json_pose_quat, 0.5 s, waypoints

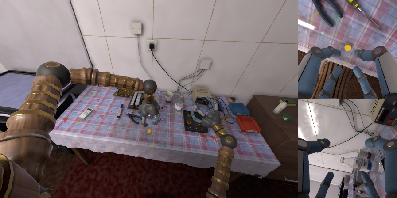R 760 -271 936, 91 40 7, -17 52 -84, 126, tips 0 -73 179, 73 0 179, 0 73 179, -73 0 179. L 613 84 886, 0 1 -100, 93 -37 0, 54, tips 0 37 179, 36 0 179, 0 -37 179, -36 0 179. Camera 100 12 1533, 75 11 -66, 14 -99 0
{"right": {"position": [0.760, -0.271, 0.936], "rotation": [0.700, -0.443, 0.521, -0.208], "gripper": 0.126, "thumb": [0.000, -0.073, 0.179], "index": [0.073, 0.000, 0.179], "middle": [0.000, 0.073, 0.179], "ring": [-0.073, 0.000, 0.179]}, "left": {"position": [0.613, 0.084, 0.886], "rotation": [0.002, -0.827, -0.563, -0.002], "gripper": 0.054, "thumb": [0.000, 0.037, 0.179], "index": [0.036, 0.000, 0.179], "middle": [0.000, -0.037, 0.179], "ring": [-0.036, 0.000, 0.179]}}

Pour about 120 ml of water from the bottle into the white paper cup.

{"right": {"position": [0.738, -0.220, 0.908], "rotation": [0.700, -0.457, 0.544, -0.071], "index": [0.072, 0.000, 0.178], "ring": [-0.074, 0.000, 0.179]}, "left": {"position": [0.611, 0.080, 0.863], "rotation": [-0.001, -0.802, -0.597, 0.000], "index": [0.037, 0.000, 0.179], "ring": [-0.037, 0.000, 0.179]}}
